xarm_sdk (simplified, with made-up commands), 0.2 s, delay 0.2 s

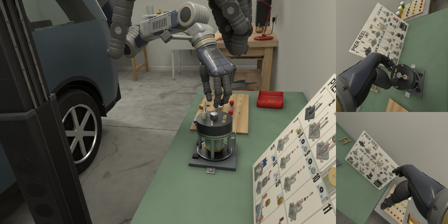R 369 -393 1248, 0 0 -100, 100 0 0, 96, tips 15 -12 123, 21 106 124, 4 106 125, -13 107 122, -28 104 102. L 440 -18 1032, 0 0 -100, -50 86 0, 28, tips 14 -25 125, 24 -68 126, 6 -68 125, -10 -41 58, -22 -41 53. Base. Camera 387 -644 1288, -11 90 -42, 99 8 -8
right.set_servo_cartesian([368.6, -393.1, 1247.8, -179.8, -0.1, 90.0])
right.set_gripper_position(850)
right.move_thumb(14.9, -12.0, 123.1)
right.move_index(21.1, 105.6, 124.2)
right.move_middle(3.9, 106.3, 125.3)
right.move_ring(-12.6, 106.7, 121.6)
right.move_little(-28.2, 104.4, 102.2)
left.set_servo_cartesian([439.9, -18.2, 1032.1, 180.0, 0.3, -149.8])
left.set_gripper_position(246)
left.move_thumb(14.5, -25.2, 124.8)
left.move_index(23.7, -68.3, 125.9)
left.move_middle(5.9, -67.8, 125.1)
left.move_ring(-9.7, -40.6, 58.1)
left.move_little(-22.1, -41.2, 53.1)
base.move(0.0, 0.0, 0.0)

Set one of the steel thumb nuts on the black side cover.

right.set_servo_cartesian([368.9, -393.2, 1247.6, -179.8, -0.1, 90.0])
left.set_servo_cartesian([448.5, 44.2, 1059.4, 180.0, 0.1, -142.4])
left.set_gripper_position(250)
left.move_thumb(14.6, -24.5, 124.8)
left.move_index(23.7, -69.0, 125.9)
left.move_middle(5.8, -68.3, 125.1)
left.move_ring(-9.7, -40.8, 64.6)
left.move_little(-21.0, -39.1, 58.5)
